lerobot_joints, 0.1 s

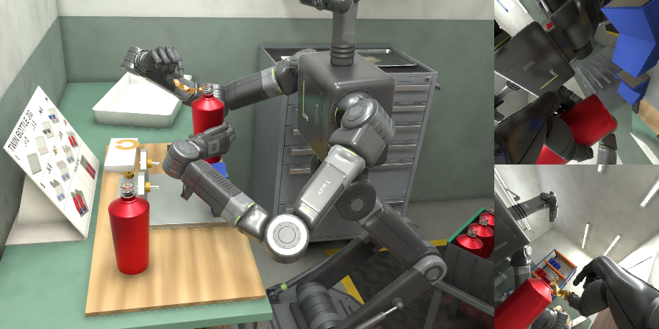R joints 63 23 -23 77 143 -89 -64, 444 -75 352, -31 85 -42, -32 32 89, 8, tips 15 31 124, 16 63 125, 6 44 74, -10 40 66, -21 39 60. L joints 51 28 -43 99 133 -81 -153, 367 -24 202, 4 -99 -9, 100 4 2, 70, tips 16 0 125, 21 -85 126, 4 -85 126, -12 -86 121, -27 -88 109. Torso joints 248. Base. Camera 554 1194 762, -21 -86 -46, -98 21 5
{"right_j1.pos": 63.1, "right_j2.pos": 22.6, "right_j3.pos": -23.1, "right_j4.pos": 77.3, "right_j5.pos": 143.2, "right_j6.pos": -88.9, "right_j7.pos": -64.0, "right_grip.pos": 8, "right_thumb_x.pos": 14.9, "right_thumb_y.pos": 30.6, "right_thumb_z.pos": 123.7, "right_index_x.pos": 15.5, "right_index_y.pos": 62.7, "right_index_z.pos": 125.2, "right_middle_x.pos": 6.0, "right_middle_y.pos": 43.5, "right_middle_z.pos": 74.5, "right_ring_x.pos": -9.8, "right_ring_y.pos": 40.3, "right_ring_z.pos": 66.1, "right_little_x.pos": -21.3, "right_little_y.pos": 39.0, "right_little_z.pos": 60.0, "left_j1.pos": 50.6, "left_j2.pos": 28.3, "left_j3.pos": -43.0, "left_j4.pos": 99.0, "left_j5.pos": 133.4, "left_j6.pos": -81.4, "left_j7.pos": -153.3, "left_grip.pos": 73, "left_thumb_x.pos": 15.6, "left_thumb_y.pos": 0.2, "left_thumb_z.pos": 124.5, "left_index_x.pos": 20.8, "left_index_y.pos": -84.7, "left_index_z.pos": 125.5, "left_middle_x.pos": 4.4, "left_middle_y.pos": -85.1, "left_middle_z.pos": 125.6, "left_ring_x.pos": -12.2, "left_ring_y.pos": -86.1, "left_ring_z.pos": 121.4, "left_little_x.pos": -26.9, "left_little_y.pos": -87.9, "left_little_z.pos": 109.4, "t1.pos": 248.3, "forward.pos": 0.0, "left.pos": 0.0, "turn_left.pos": 0.0}

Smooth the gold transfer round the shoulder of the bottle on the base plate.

{"right_j1.pos": 63.2, "right_j2.pos": 22.6, "right_j3.pos": -23.1, "right_j4.pos": 76.9, "right_j5.pos": 143.2, "right_j6.pos": -89.1, "right_j7.pos": -64.1, "right_grip.pos": 8, "right_thumb_x.pos": 14.1, "right_thumb_y.pos": 30.5, "right_thumb_z.pos": 123.8, "right_index_x.pos": 15.6, "right_index_y.pos": 63.8, "right_index_z.pos": 124.9, "right_middle_x.pos": 5.8, "right_middle_y.pos": 43.4, "right_middle_z.pos": 74.9, "right_ring_x.pos": -9.4, "right_ring_y.pos": 39.9, "right_ring_z.pos": 66.1, "right_little_x.pos": -20.9, "right_little_y.pos": 39.7, "right_little_z.pos": 59.4, "left_j1.pos": 50.7, "left_j2.pos": 28.4, "left_j3.pos": -43.0, "left_j4.pos": 99.0, "left_j5.pos": 133.5, "left_j6.pos": -81.4, "left_j7.pos": -153.2, "left_grip.pos": 57, "left_thumb_x.pos": 13.4, "left_thumb_y.pos": -55.8, "left_thumb_z.pos": 113.5, "left_index_x.pos": 20.5, "left_index_y.pos": -55.3, "left_index_z.pos": 120.4, "left_middle_x.pos": 4.8, "left_middle_y.pos": -68.2, "left_middle_z.pos": 122.2, "left_ring_x.pos": -11.8, "left_ring_y.pos": -77.1, "left_ring_z.pos": 120.6, "left_little_x.pos": -26.8, "left_little_y.pos": -85.2, "left_little_z.pos": 110.2, "t1.pos": 248.4, "forward.pos": 0.0, "left.pos": 0.0, "turn_left.pos": 0.0}
